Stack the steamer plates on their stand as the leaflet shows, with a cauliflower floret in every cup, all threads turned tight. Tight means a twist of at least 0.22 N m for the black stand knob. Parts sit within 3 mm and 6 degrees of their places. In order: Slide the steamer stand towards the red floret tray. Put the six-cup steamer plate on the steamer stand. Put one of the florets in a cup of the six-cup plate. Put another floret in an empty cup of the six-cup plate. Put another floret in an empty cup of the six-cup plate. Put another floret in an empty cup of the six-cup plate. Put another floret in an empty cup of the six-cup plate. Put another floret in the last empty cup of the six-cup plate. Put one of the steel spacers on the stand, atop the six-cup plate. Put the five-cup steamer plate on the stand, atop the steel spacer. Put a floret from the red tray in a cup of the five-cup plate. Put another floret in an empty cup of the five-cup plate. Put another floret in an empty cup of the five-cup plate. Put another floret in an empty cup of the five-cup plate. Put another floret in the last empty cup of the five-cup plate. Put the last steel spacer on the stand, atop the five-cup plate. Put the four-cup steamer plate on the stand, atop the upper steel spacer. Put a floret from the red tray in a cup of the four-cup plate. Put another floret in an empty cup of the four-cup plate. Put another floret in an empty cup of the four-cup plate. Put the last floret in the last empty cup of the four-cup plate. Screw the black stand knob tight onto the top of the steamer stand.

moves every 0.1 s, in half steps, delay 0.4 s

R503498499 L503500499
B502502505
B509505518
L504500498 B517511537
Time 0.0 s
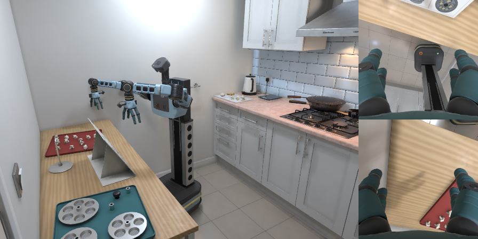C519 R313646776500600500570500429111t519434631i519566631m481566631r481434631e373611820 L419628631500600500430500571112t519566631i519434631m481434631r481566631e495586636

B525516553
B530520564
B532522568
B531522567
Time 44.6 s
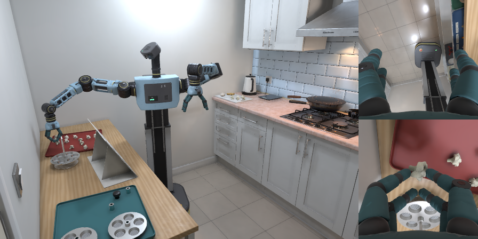C519 R288659626499600500582500557021t519481631i519519631m481508628r481491628e335576681 L522599588500600500402500480112t519566631i519434631m481434631r481566631e558557654

R571506369500604500500
R580542378500600500500
R583572394500592500500
R581588412497580501500
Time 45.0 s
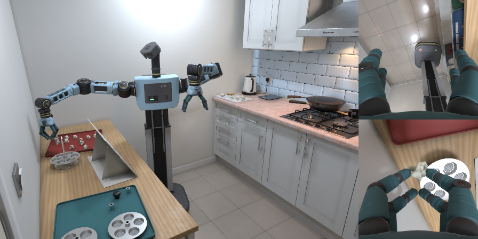C519 R293645605500600500600500508021t519481631i519519631m481508628r481491628e335580669 L522599587500600500402500480112t519566631i519434631m481434631r481566631e559556654

R567582436497560501500
R551564457497544501500
R530538477
R516518491
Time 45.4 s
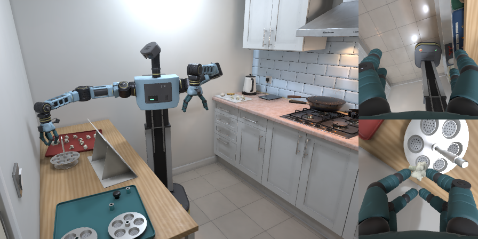C519 R304649585500600501590500456021t519481631i519519631m481508628r481491628e338590654 L522599587500600500402500480112t519566631i519434631m481434631r481566631e559556654

R508506498500504500500
hold
R503498502
hold
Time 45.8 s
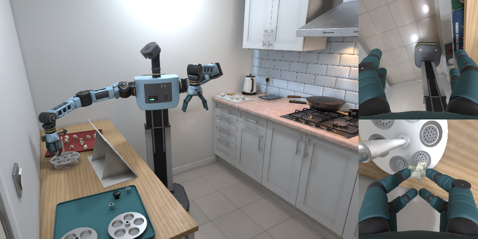C519 R313660576500600500574500432021t519481631i519519631m481508628r481491628e341595647 L522599587500600500402500480112t519566631i519434631m481434631r481566631e559556654

hold
R502520504
R502542504500502500500
R502558504
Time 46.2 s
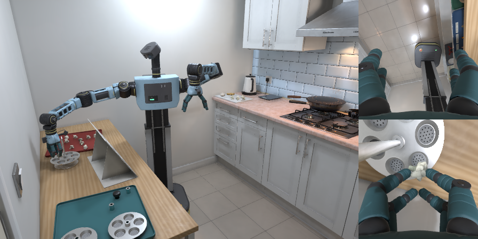C519 R314661575500600500572500431021t519481631i519519631m481508628r481491628e341596647 L522599588500600500402500480112t519566631i519434631m481434631r481566631e559556654

R501558503t500505498i500493498
R502542504t500502499i500498499
R502524504t500499500i500501500m500501500r500499500
Rt500497500i500503500m500503500r500497500
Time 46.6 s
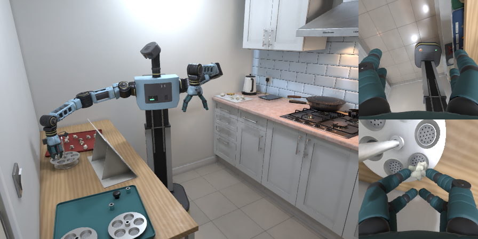C519 R314665576500600500572500431021t519481631i519519631m481508628r481491628e342597646 L522599588500600500402500480112t519566631i519434631m481434631r481566631e559556654

Rt500495500i500504500m500506500r500494500
Rt500493500i500506500m500512502r500488502
Rt500497501i500503500m500512503r500488503
Rm500510503r500490503
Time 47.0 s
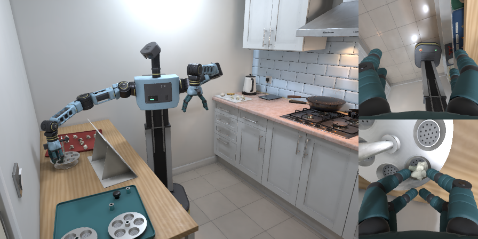C519 R314672576500600501572500430024t519480631i519521631m481509628r481491628e343600645 L522599587500600500402500480112t519566631i519434631m481434631r481566631e559556654

R502494501t500501500m500507502
R502474504
R499448504r500498500
R486410507
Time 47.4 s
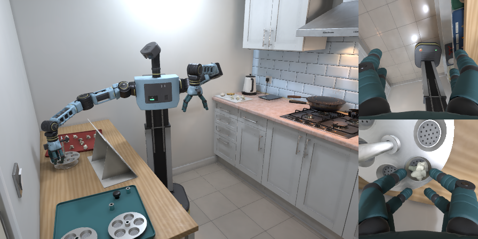C519 R314672576500600500572500430034t519474631i519525631m481519630r481480630e343600645 L522599587500600500402500480112t519566631i519434631m481434631r481566631e559556654

R470378516500498500500
R451360534498488499500
R440360561500472500500
R442378594500448500500
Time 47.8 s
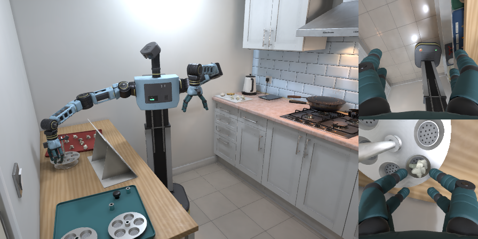C519 R314668576500600500572500430033t519475631i519525631m481524631r481476631e342599645 L522599587500600500402500480112t519566631i519434631m481434631r481566631e559556654

R454404623500424500500
R479442640500406500500e471418632
R504478645500396500500e485418641
R535516642501394498500e498430639
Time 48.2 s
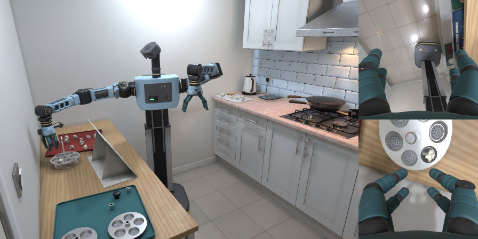C519 R306648581500600500577500436033t519475631i519525631m481524631r481475631e340592649 L522599587500600500402500480112t519566631i519434631m481434631r481566631e559556654

R557544637503392499500e508446631
R578568632504392498500
R588582627502392497500
R598592623502394497500
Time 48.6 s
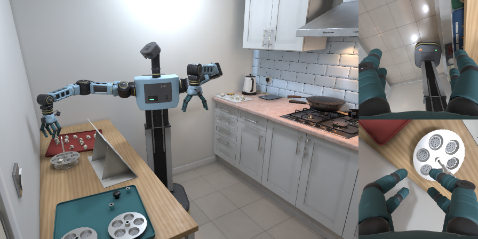C519 R302639600499600499598501479033t519475631i519525631m481525631r481475631e335580668 L522599588500600500402500480112t519566631i519434631m481434631r481566631e559556654

R602596621502394497500
R601596616502398497500e527482571
R596590608502404497500e524486557
R579572587501422498500e520490542
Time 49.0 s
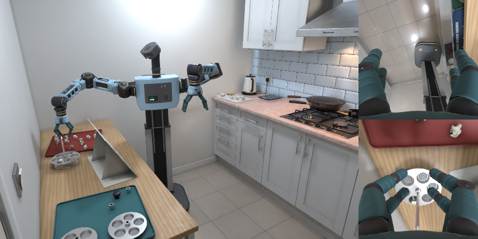C519 R313649620498600499593502536033t519475631i519525631m481525631r481475631e337572688 L522599587500600500402500480112t519566631i519434631m481434631r481566631e559556654

R560552565499442497500
R536530539499466497500
R519514522501482498500
hold
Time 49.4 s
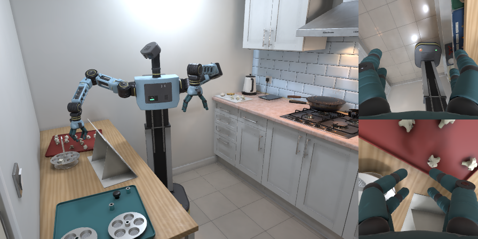C519 R328664637499600500562501579033t519475631i519525631m481525631r481475631e341568700 L522599588500600500402500480112t519566631i519434631m481434631r481566631e558556654

hold
hold
hold
R501522503
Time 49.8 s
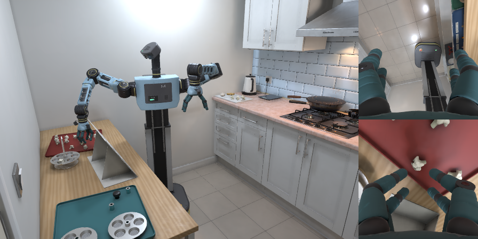C519 R333669643500600500545501589033t519475631i519525631m481525631r481475631e343567704 L522599588500600500402500480112t519566631i519434631m481434631r481566631e558557654

R499544502
R499564502500498500500
R499564502t500506500i500494500m500494500r500506500
R502548501t500502500i500498500m500498500r500502500
Rt500505499i500492498m500492498r500507498
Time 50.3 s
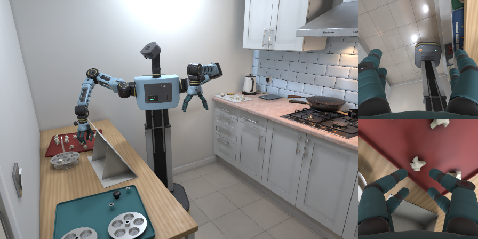C519 R334670644500600500544500590033t519475631i519525631m481525631r481475631e343567703 L522599588500600500402500480112t519566631i519434631m481434631r481566631e558557654

Rt500505500i500495500m500495500r500505500
hold
Rt500499501i500501501m500497501r500503501
Rt500498500i500501500m500497501r500504501
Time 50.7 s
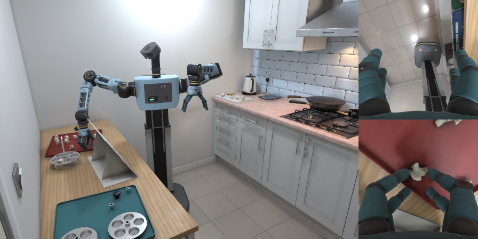C519 R333680643500600500543500590027t519479631i519522631m481522631r481478631e340570698 L522599587500600500402500480112t519566631i519434631m481434631r481566631e558557654

R501500503t500504499i500494498m500496499r500503499
Rt500509497i500488496m500492496r500508496
hold
R501496503t500508497i500488496m500494497r500506497
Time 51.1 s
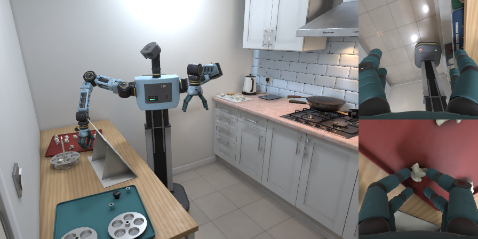C519 R333680643500600500543500590024t519480632i519521632m481516631r481483631e339571697 L522599588500600500402500480112t519566631i519434631m481434631r481566631e558557654

R502478501r500503499e506496516
R501456498500498500500t500507498m500498500e511490527
R495428482500484500500
R488408463500466500500
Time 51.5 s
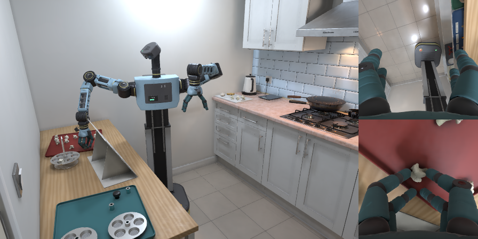C519 R333680643500600500543500590021t519482631i519520631m481509628r481490628e339571697 L522599587500600500402500480112t519566631i519434631m481434631r481566631e558557654

R479406435500440500500
R471416411500420500500
R466438396500406500500e474532449
R464458389498402499500
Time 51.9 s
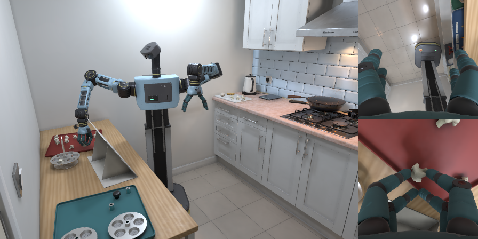C519 R333674642500600500540500592021t519482631i519520631m481507628r481492628e341570700 L522599588500600500402500480112t519566631i519434631m481434631r481566631e558556654

R465478387498400499500
R464494392500404500500
R472504409499418502500
R479506431499436502500
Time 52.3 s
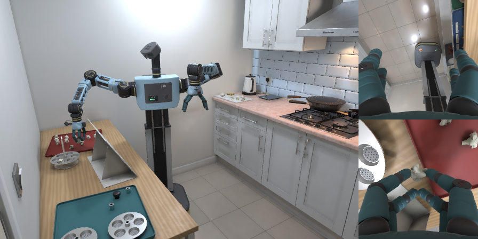C519 R329662631500600500507500600021t519482631i519520631m481507628r481492628e339570697 L522599588500600500402500480112t519566631i519434631m481434631r481566631e558556654

R487506458
R495502479497480501500
hold
hold
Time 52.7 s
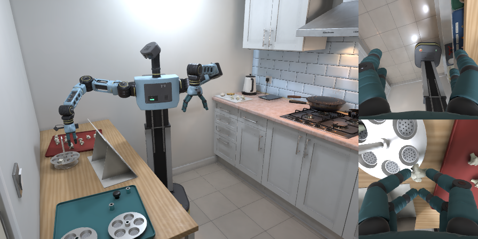C519 R323660613501600501453500588021t519482631i519520631m481507628r481492628e335577684 L522599587500600500402500480112t519566631i519434631m481434631r481566631e559556654

R501498503499500502500
hold
hold
R501520503
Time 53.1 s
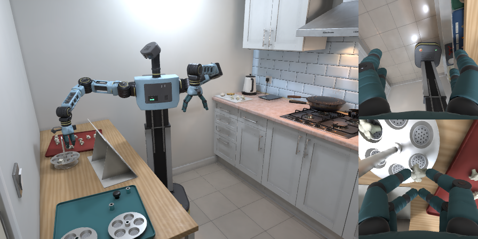C519 R322661608501600500442500582021t519482631i519520631m481507628r481492628e334579679 L522599588500600500402500480112t519566631i519434631m481434631r481566631e559556654

R499542502
R500560500
R500562500t500505499i500491497
R502546501t500502500i500497499
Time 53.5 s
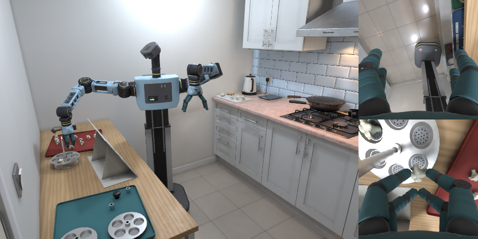C519 R321661608500600500442500582021t519482631i519520631m481507628r481492628e334579679 L522599587500600500402500480112t519566631i519434631m481434631r481566631e559556654

Rt500499500i500501500m500501500r500499500
Rt500497499i500503500m500503500r500497500
Rt500495500i500505500m500506501r500494501
Rt500493500i500507500m500513502r500488502
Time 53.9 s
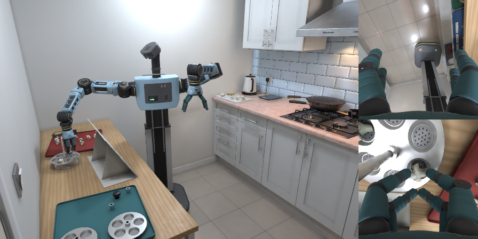C519 R321670608500600500442500582022t519482631i519520631m481507628r481492628e334580676 L522599587500600500402500480112t519566631i519434631m481434631r481566631e559556654

Rt500496500i500503500m500513502r500488502
Rm500511502r500490502
R501496503i500499500m500507501r500493502
R501478503m500504501
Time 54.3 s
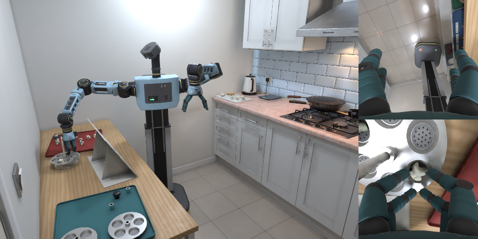C519 R321672608500600500442500582029t519478631i519523631m481511628r481488628e334581675 L522599588500600500402500480112t519566631i519434631m481434631r481566631e559556654

R501458506500496500500
R494448520500486500500e502488533
R485450543500472500500e504484548
R470468581500448500500e508480570
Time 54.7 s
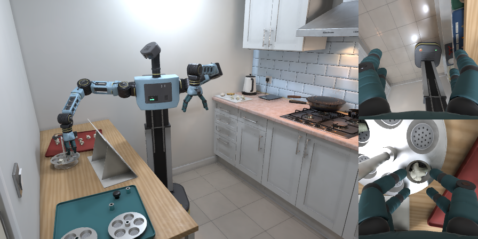C519 R321672608500600500442500582035t519475631i519526631m481523630r481477631e334581675 L522599587500600500402500480112t519566631i519434631m481434631r481566631e559556654

R458488616500426500500
R447508643500408500500
R442518654500400500500
R442522654500400500500e527488586
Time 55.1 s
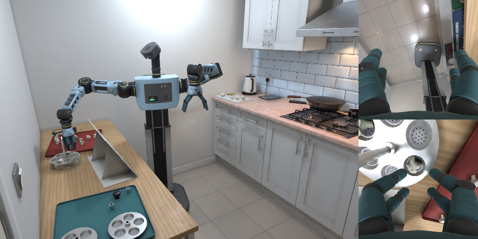C519 R320665611500600500436500577034t519475631i519525631m481524631r481476631e334579679 L522599587500600500402500480112t519566631i519434631m481434631r481566631e559556654

R446522645502406501500e529496579
R457518621503422499500
R469514590502440501500
R482508555
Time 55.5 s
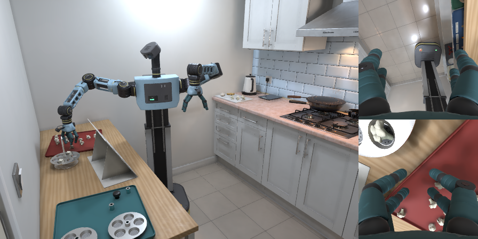C519 R312666632500600499408500539034t519475631i519525631m481524631r481476631e337575693 L522599588500600500402500480112t519566631i519434631m481434631r481566631e559556654

R491504528500482500500
hold
hold
hold
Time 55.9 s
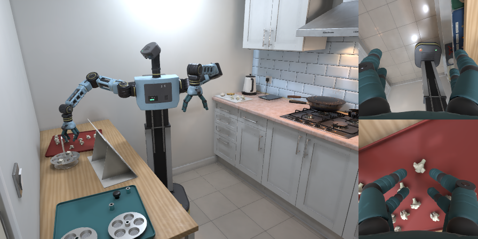C519 R305669650500600499400500499034t519475631i519525631m481524631r481476631e341574704 L522599588500600500402500480112t519566631i519434631m481434631r481566631e558557654

hold
R501520503
R502544501
R502562501
R502564501t500505500i500494500m500494500r500506500
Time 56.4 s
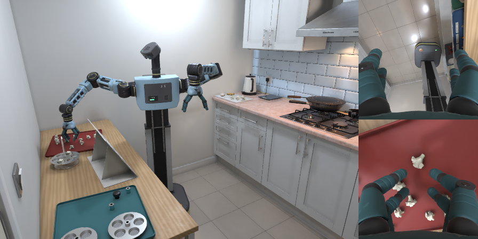C519 R304669652500600500400500494034t519475631i519525631m481524631r481476631e342574706 L522599587500600500402500480112t519566631i519434631m481434631r481566631e558557654

R502546501t500503501i500498500m500498500r500502500
Rt500504499i500493498m500493498r500507498
Rt500505500i500495500m500495500r500505500
Rt500505500
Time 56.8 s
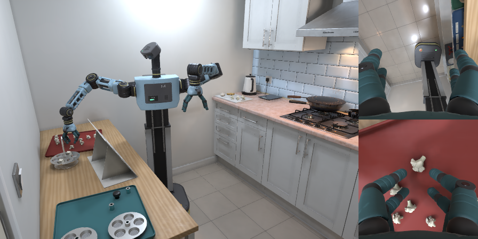C519 R304676652500600500400500494034t519475631i519525631m481524631r481476631e341576704 L522599588500600500402500480112t519566631i519434631m481434631r481566631e558557654

Ri500497501r500503501
Rt499500500i500500501r500501500
Rt500503499i500494498m500496499r500504499
Rt500506498i500489496m500492497r500509497
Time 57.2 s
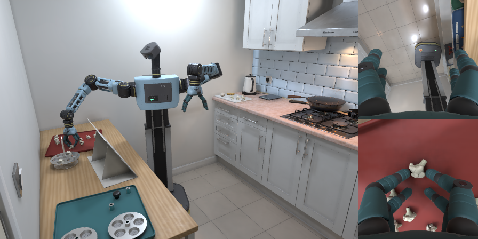C519 R304680652500600500400500494022t519481631i519519631m481518630r481482630e339578702 L522599588500600500402500480112t519566631i519434631m481434631r481566631e558557654

Rm500492497r500508497
R501496503t500507498i500490497m500493498r500507498
R501478503i500490497
R503456499500502500500e507490514
R513432480500520500500e510476514
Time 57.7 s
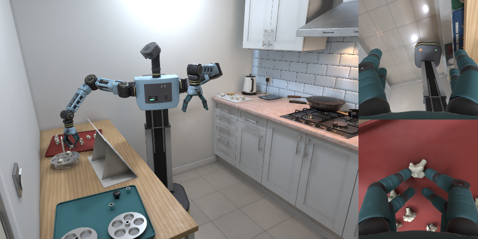C519 R304680652500600500400500494019t519482631i519517631m481512629r481488630e339578702 L522599587500600500402500480112t519566631i519434631m481434631r481566631e558557654

R528418458500542500500e508470506
R545418429500568500500e500470486
R557428408500586500500e492478468
R564442394500600500500e485488451
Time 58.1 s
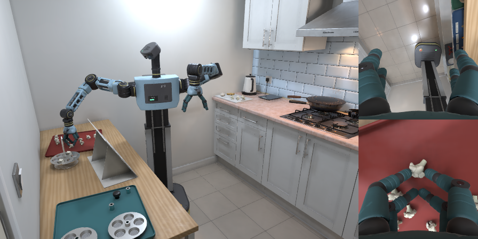C519 R304677652500600500400500494018t519483631i519517631m481508628r481493628e340577702 L522599587500600500402500480112t519566631i519434631m481434631r481566631e558557654

R566456388500606500500
R567468386500608500500
R569476387498608499500
R570486388498608499500
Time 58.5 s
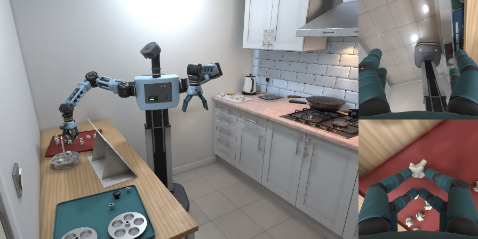C519 R309666643499600500403500522018t519483631i519517631m481508628r481493628e341573702 L522599588500600500402500480112t519566631i519434631m481434631r481566631e558556654

R570494388498608499500
R570502388498608499500e483540414
R566506390498604499500
R557508408497588501500
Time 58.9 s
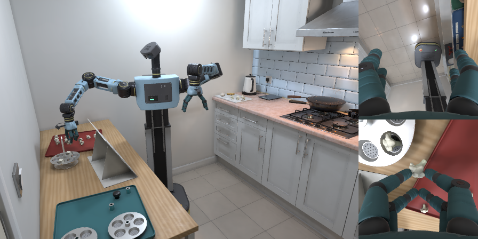C519 R320660623499600500435499576018t519483631i519517631m481508628r481493628e338572692 L522599587500600500402500480112t519566631i519434631m481434631r481566631e558556654

R544506431499570502500
R528504458499544502500
R516500480
hold
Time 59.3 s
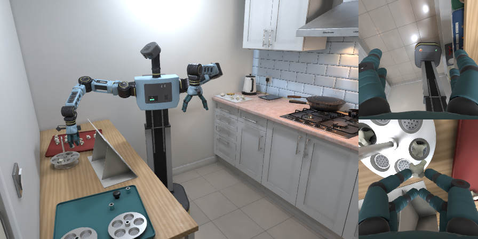C519 R329660608500600500480500598018t519483631i519517631m481508628r481493628e335577679 L522599587500600500402500480112t519566631i519434631m481434631r481566631e559556654

hold
hold
hold
R502520504
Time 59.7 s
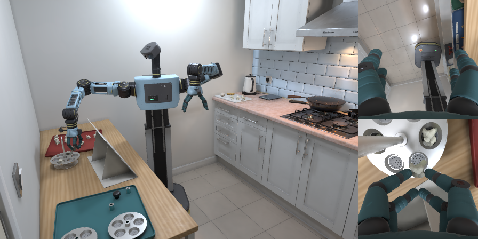C519 R335661598500600500511500599018t519483631i519517631m481508628r481493628e334581671 L522599587500600500402500480112t519566631i519434631m481434631r481566631e559556654

R502542504
R502560504
R502560501t500505499i500492498
R501544503t500502500i500497499
Rt500499500i500501500m500501500r500499500
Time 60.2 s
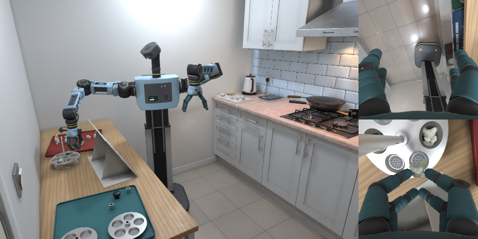C519 R335661598500600500511500599018t519483631i519517631m481508628r481493628e334581671 L522599587500600500402500480112t519566631i519434631m481434631r481566631e559556654

Rt500497500i500503500m500503500r500496500
Rt500495499i500505499m500506500r500494500
Rt500494500i500506500m500511502r500489502
Rt500497500i500503500m500511502r500489502
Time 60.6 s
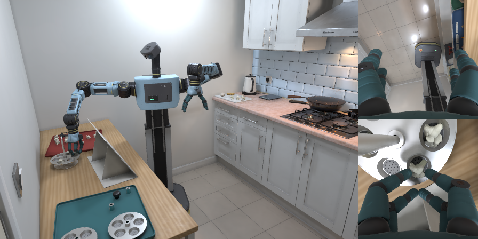C519 R335671598500600500511500599019t519483631i519518631m481508628r481493628e335583668 L522599587500600500402500480112t519566631i519434631m481434631r481566631e559556654

Rm500509502r500491502
R502496501m500506501r500494501
R502478501
R499458504m500502501
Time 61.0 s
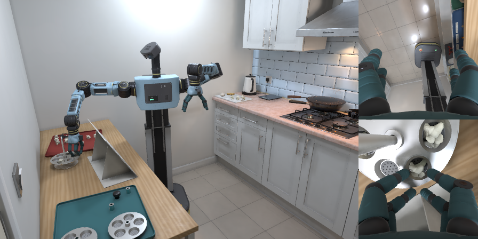C519 R335672598500600500511500599026t519479631i519521631m481511628r481489628e335583668 L522599588500600500402500480112t519566631i519434631m481434631r481566631e559556654

R490444522500494500500
R474446545500486500500t500498500i500501500m500503500r500497500
R451462583500472500500e503460572
R430482615500460500500m500502500e508458589
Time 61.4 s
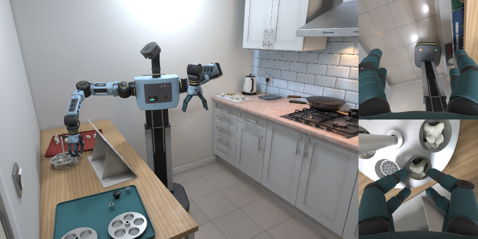C519 R335671598500600500511500599030t519477631i519524631m481522630r481478631e335583668 L522599587500600500402500480112t519566631i519434631m481434631r481566631e559556654

R416498639501452498500i500501500e514458598
R407506649501448498500e519462597
R406510654500446500500e522470592
R406512654500444500500e526476587
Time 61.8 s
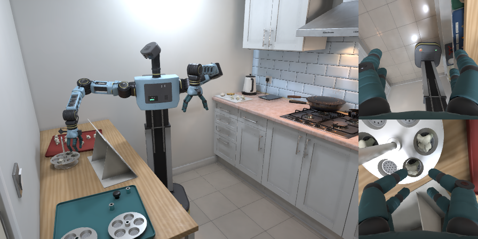C519 R332664603499600500505500600032t519475631i519524631m481524631r481476631e334579674 L522599587500600500402500480112t519566631i519434631m481434631r481566631e559556654

R406512654500444500500e526488580
R405514656502444501500e524500572
R405514656502446501500e523510566
R406514654502446501500e522520561
